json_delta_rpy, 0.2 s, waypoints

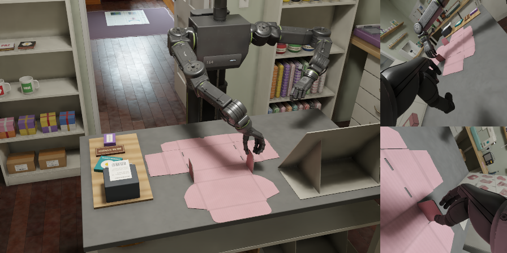R 669 -51 85, 24 -6 -97, -22 97 -12, 23, tips 13 22 105, 17 57 105, 3 58 105, -10 57 102, -23 61 92. L 437 248 154, 10 -17 -98, -49 85 -20, 31, tips 13 -9 91, 13 -69 91, 5 -37 62, -8 -34 56, -18 -33 50. Base. Camera 1840 -616 975, -82 22 -52, 25 97 1

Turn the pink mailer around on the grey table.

{"right": {"position": {"x": 0.8, "y": 2.0, "z": -24.2}, "rotation": {"roll": -0.2, "pitch": -0.5, "yaw": -0.4}, "grip": 0.27, "thumb": {"thumb_x": 0.0, "thumb_y": 0.4, "thumb_z": -0.1}, "index": {"index_x": 0.0, "index_y": -0.5, "index_z": 0.0}, "middle": {"middle_x": 0.0, "middle_y": -1.0, "middle_z": -0.5}, "ring": {"ring_x": 0.0, "ring_y": 0.1, "ring_z": 0.0}, "little": {"little_x": 0.1, "little_y": -1.2, "little_z": 0.0}}, "left": {"position": {"x": -0.1, "y": 0.0, "z": 0.1}, "thumb": {"thumb_x": -0.4, "thumb_y": 0.2, "thumb_z": -0.4}, "index": {"index_x": 0.0, "index_y": 0.2, "index_z": -0.4}, "middle": {"middle_x": 0.5, "middle_y": 0.1, "middle_z": -0.6}, "ring": {"ring_x": 0.0, "ring_y": 0.0, "ring_z": 0.1}, "little": {"little_x": 0.2, "little_y": 0.0, "little_z": 0.3}}, "base": {"forward": 0.0, "left": 0.1, "turn_left": 0.0}}
